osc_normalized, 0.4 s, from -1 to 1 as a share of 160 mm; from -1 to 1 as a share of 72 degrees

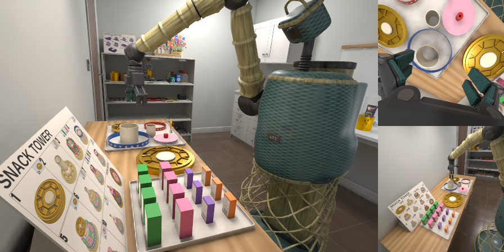R 622 -487 210, 0 1 -100, 0 100 1, 112. Camera 1007 442 400, -58 -76 -29, -80 60 5

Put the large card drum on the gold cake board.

[0.130, -0.258, -0.430, 0.000, 0.000, 0.000, -1.00]
